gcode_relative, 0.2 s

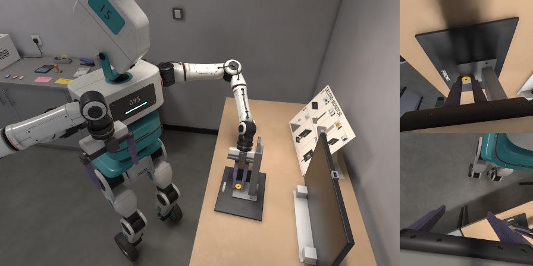R 330 -220 341, 0 0 -100, 0 100 0, 128. L 525 202 40, 25 -49 -84, 89 46 0, 26. Base. Camera 912 -429 965, -53 55 -65, 73 68 -2

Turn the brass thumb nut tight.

T2 G91 G1 X-0.5 Y-0.3 Z1.0 A-0.2 B0.0 C-3.0 S0.0
